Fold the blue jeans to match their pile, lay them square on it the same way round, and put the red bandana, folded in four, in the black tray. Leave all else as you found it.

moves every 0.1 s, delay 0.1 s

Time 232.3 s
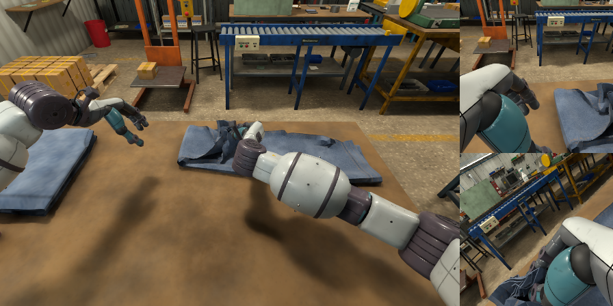C543 R507627420448546572581499559005t516540653i531562655m508568657e605609298 L432604388550586509516502401063t521482653i530399654m506399654e348589260 E500543

L524497522499505508500t500492500i500511500m500511500
L524497522499505508500t500495499i500505500m500502500
L524497522499505508500t500503500i501500500m500500501
L524498522499505508500t500501500i500501500m500502500
L524499521499505508500t500500501m500501500
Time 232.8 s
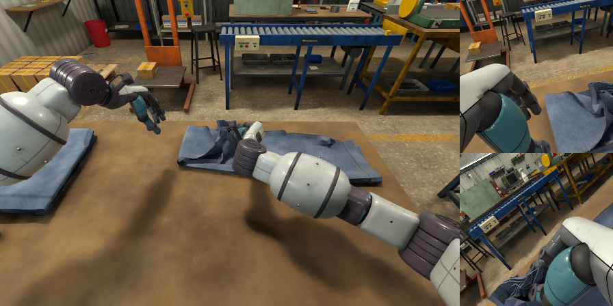C543 R507627420448546572581499559005t516540653i531562655m508568657e605609298 L443603399538592503506500400047t521475653i530409654m506408655e360590279 E500543

L525499521500506508500t501484497i500510498m500505498
L525499521501506508500t500499500i500501500m500502500
Rm499481490 L525500521501507508500t500497499i500501500m500501500e523492528
Re502497502 L525500521501508508500t499506501i500497501m500500501
L526501522502508508500t500502501
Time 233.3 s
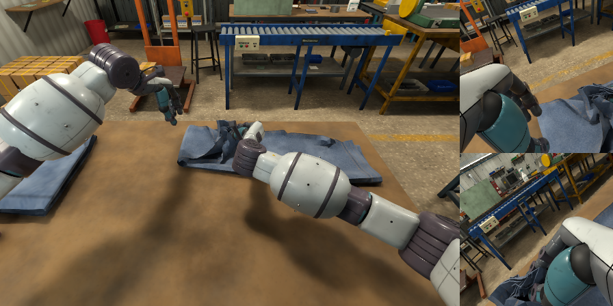C543 R507627420448546572581499559005t516540653i531562655m509568657e605608298 L455603410525597499495500400038t522470653i530413654m506412654e373588295 E500543

L526502522502508507500
L527504521502508507500
L526503521502509507500
L527504520502509507500
L526505518502508507500
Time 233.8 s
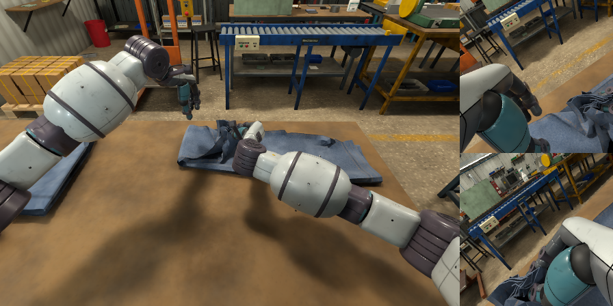C543 R507626420448546572581499558005t516540653i531562655m511568657e605608299 L468604421512599498480501402040t521472653i530412654m506412655e387584308 E500543

L526506516502508507500
L524507515502508507500
L523508513502506506500
L522512511501504504500
L520516508e517501507
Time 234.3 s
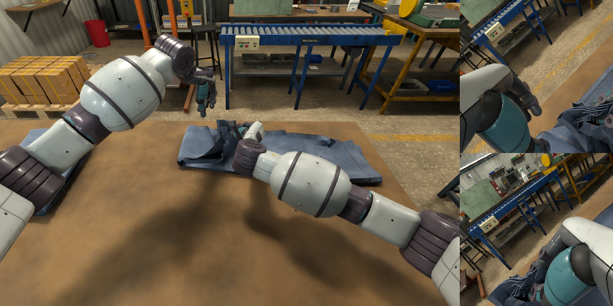C543 R507626420448546572581499559005t516540653i531562655m511568657e605608299 L480608428501600499467500405040t521472653i530412654m506412655e401581316 E500543

L517518507e513503504
L513517505
L510514503
L506508501
hold
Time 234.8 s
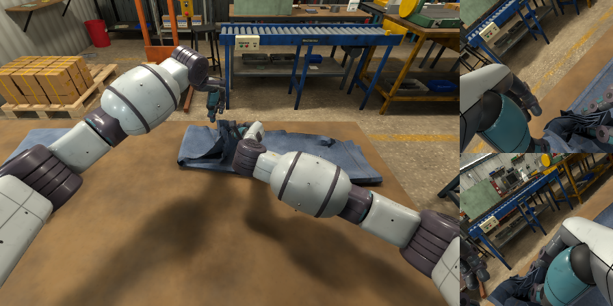C543 R507626420448546572581499559005t516540653i531562655m511568657e605608299 L487616431500600499466499406040t521472653i530412654m506412655e408583319 E500543

hold
hold
hold
L502502501
L504504502
L506507503
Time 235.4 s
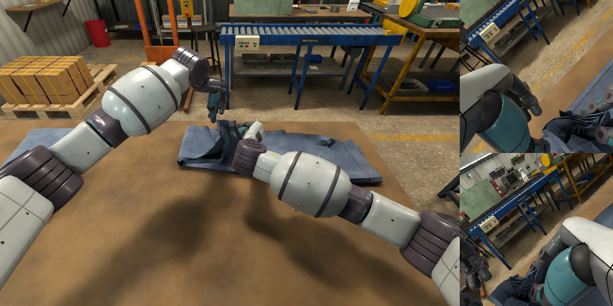C543 R507626420448546572581499559005t516540653i531562655m511568657e605608299 L488616431500600500467500406040t521472653i530412654m506412655e408583319 E500543

L507509504
L506511503501501500500
L505512502
L502513501
L501513501
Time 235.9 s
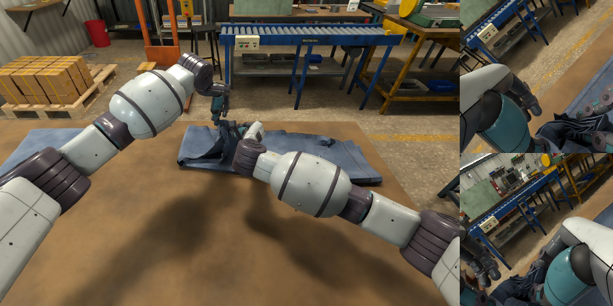C543 R507626420448546572581499559005t516540653i531561655m511568657e605608299 L490621433500600500466500406040t521472653i530412654m506412655e411585319 E500543

L499513500
L500513500
L500511500
L500508500
L500504500
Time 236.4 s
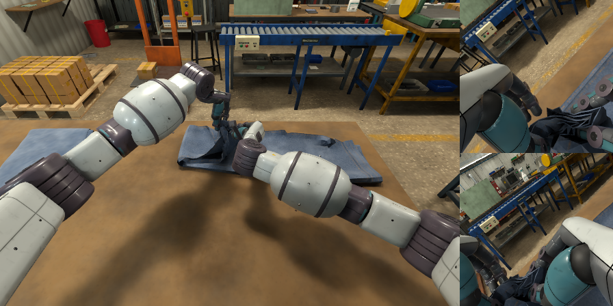C543 R507626420448546572581499559005t516540653i531561655m511568657e605608299 L491627433500600500466500406040t521472653i530412654m506412655e412588318 E500543

hold
hold
hold
Lt500495500i500503500m500504500
Lt500494500i500504500m500505500
Lt500494500i500504500m500505500
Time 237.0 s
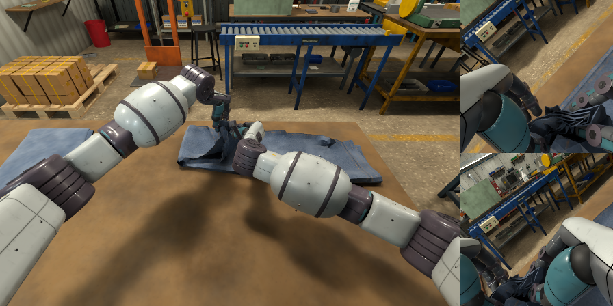C543 R507626420448546572581499559005t516540653i531561655m511568657e605608299 L491628433500600500466500406036t522470654i530413654m506414655e412589318 E500543

Lt500495500i500504500m500505500
Lt500496500i500504500m500505500
Lt500495500i500504500m500505500
Lt500495500i500504500m500505500
Lt500495500i500504500m500505500
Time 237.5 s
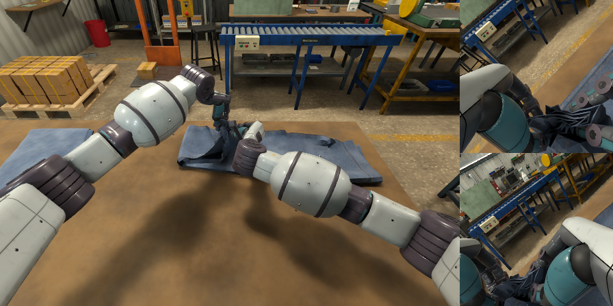C543 R507626420448546572581499559005t516540653i531561655m511568657e605608299 L491628433500600500466500406021t522462654i530420654m506421655e412589318 E500543

Lt500495500i500504500m500505500
Lt500495500i500504500m500505500
Lt499495500i500504500m500506500
Lt499495500i500504500m500506500
Lt500495500i500504500m500506500
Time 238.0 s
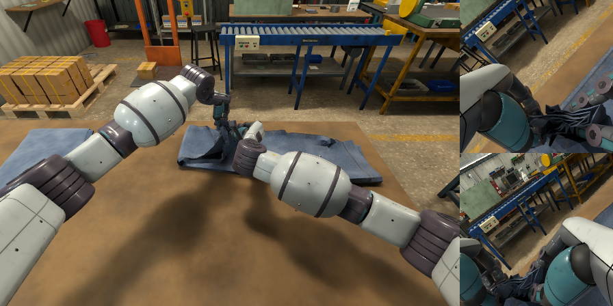C543 R507626420448546572581499559005t516540653i531561655m511568657e605608299 L491628433500600500466500406007t521455654i530426654m506429655e412589318 E500543

Lt500494500i500505500m500506500
Lt500494500i500505500m500506500
Lt500494500i500505500m500506500
Lt500494500i500506500
Lt500495499i500507499
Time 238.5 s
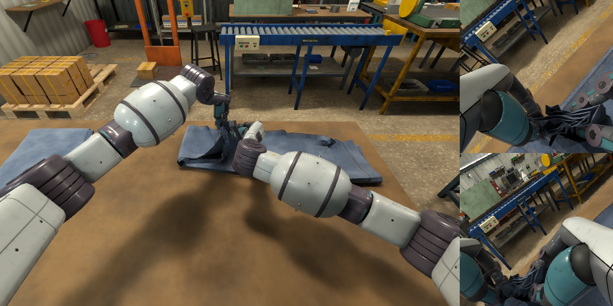C543 R507626420448546572581499559005t516540653i531561655m511568657e605608299 L491628433500600500466500406000t521450655i530430655m506438655e412589318 E500543

Li500508498
Lt502482494i499512496m501505497
Lt504468487i499520491m501509494
Lt505457479i498527487m501513492
Lm501511493
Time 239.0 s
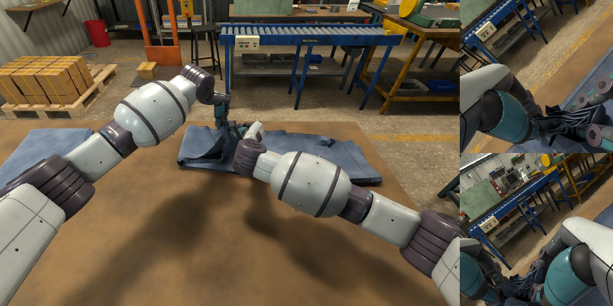C543 R507626420448546572581499559005t516540653i531561655m511568657e605608299 L491628433500600500466500406000t521448654i531433656m506441654e412589318 E500543

hold
hold
Lt505460480
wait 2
Rt509535487i498479490m496484491
Rt507517495i499500499m496497495
Rt506495500i499518501m497512497
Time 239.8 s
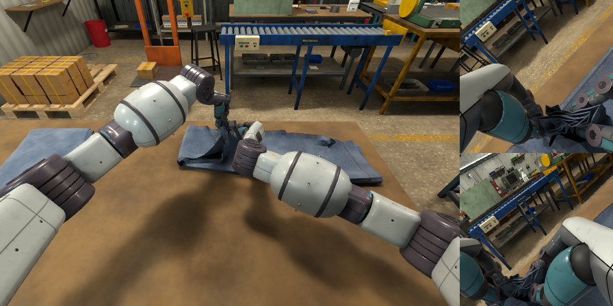C543 R507626420448546572581499559005t516540653i530562655m510568657e605608299 L491628433500600500466500406000t521447654i531433656m507442653e412589318 E500543

Rt506488501i500524501m499519498
Rt505485501i500523500m499520499
Rt502488500i500516498
Rt500496500i500505499m500504500
Rt499500500i500500499
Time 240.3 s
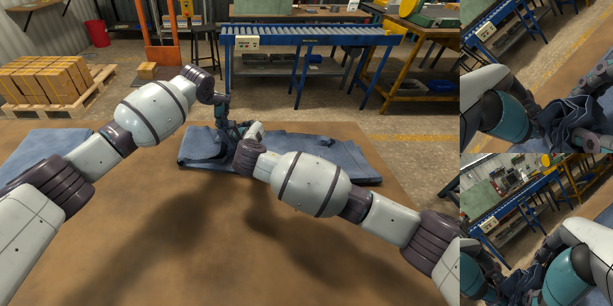C543 R507626420448545572581499558041t522527653i530589655m506589654e605608299 L491628433500600500466500406000t521447654i531433656m507442653e412589318 E500543

Ri500498500
Rm500499500
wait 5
R504497494499499499500
R509493488498498499500
R516488481496498498500
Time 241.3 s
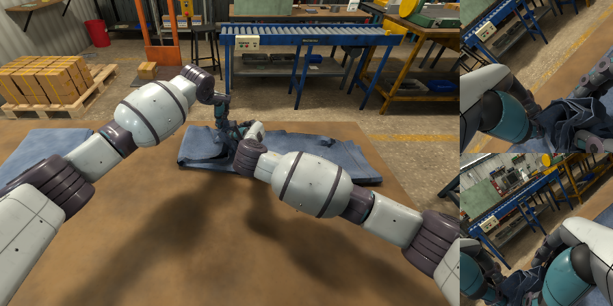C543 R508626418448547572581499559041t521527653i530589654m506589655e606607298 L491628433500600500466500406000t521447654i531433656m507442653e412589318 E500543

R519486478495497497500e528485492
R522484479494495496500e532478492
R523483482493493494500e533474493
R523482486493491492500e533470494
R523481489493489491500
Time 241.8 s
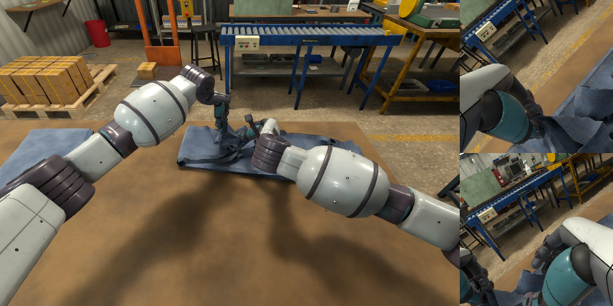C543 R518619408447557563576499565041t521527653i530589654m506589655e620600294 L491628433500600501466500406000t521447654i531433656m507442653e412589318 E500543

R524480491492488491500
R523480492492488491500
R523480493492488490500
R522481493492488490500e523463496
R522481494492488490500
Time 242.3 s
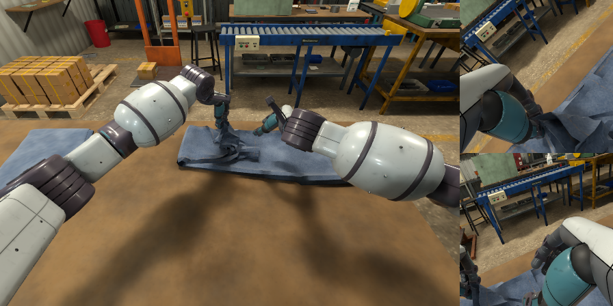C543 R530610403447572544561496579041t521527653i530589654m506588655e634584291 L491628433500600500466500406000t521447654i531433656m507442653e412589318 E500543

R522483495492488491500
R522486496492488491500
R523488496492488490500
R523490496494487490500
R523492496495487491500
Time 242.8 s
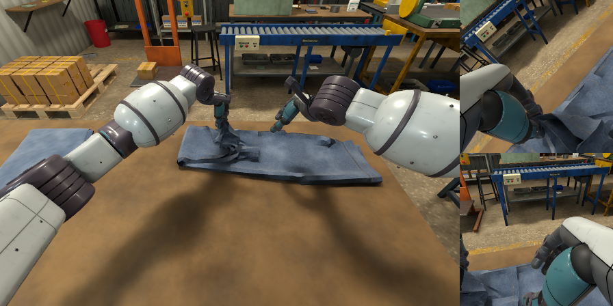C543 R541603399453585524543498590041t521527653i530589654m506588655e643569289 L491628433500600500466500406000t521447654i531433656m507442653e412589318 E500543

R524495496497487492500e513482489
R523496496499486492500e513483488
R524497496500486492500
R524497495500486492500
R524497496500486492500
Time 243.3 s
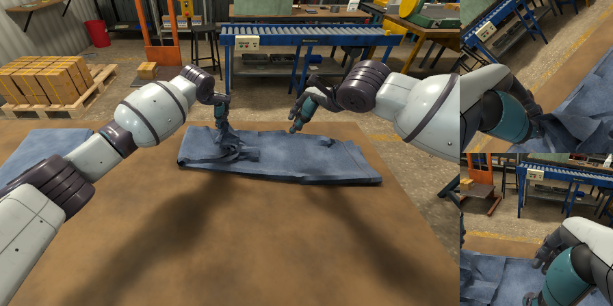C543 R553601396463592511520496598041t521527653i530589654m506588655e650560283 L491628433500600500466500406000t521447654i531433656m507442653e412589318 E500543

R523498496500485492500
R524498496500485491500
R524498496501486491500
R524498496500486492500
R524499496500486492500e507490491
